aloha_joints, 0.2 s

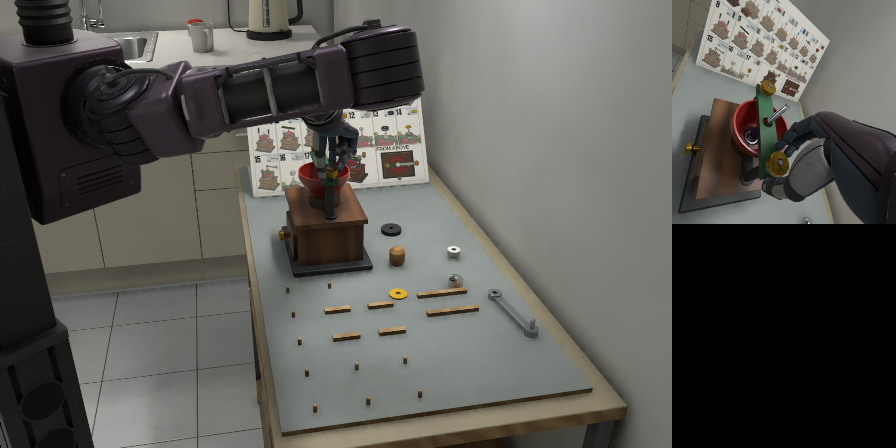R joints 116 56 -124 133 57 -54 70, 438 -137 208, -2 -1 -100, 94 33 -2, 35, tips 13 15 105, 20 62 106, 5 62 106, -9 34 51, -18 34 46. Torso joints 688. Base. Camera -318 -889 656, 63 62 -46, 70 -72 0
[2.025, 0.974, -2.168, 2.318, 0.993, -0.940, 1.220, 0.43, 0.013, 0.015, 0.105, 0.020, 0.062, 0.106, 0.005, 0.062, 0.106, -0.009, 0.034, 0.051, -0.018, 0.034, 0.046, 0.688, 0.000, 0.000, 0.000]

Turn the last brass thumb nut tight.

[2.060, 1.029, -2.224, 2.204, 1.331, -0.660, 0.512, 0.41, 0.013, 0.017, 0.105, 0.020, 0.063, 0.106, 0.005, 0.063, 0.106, -0.009, 0.034, 0.052, -0.018, 0.034, 0.048, 0.689, 0.000, 0.000, 0.000]
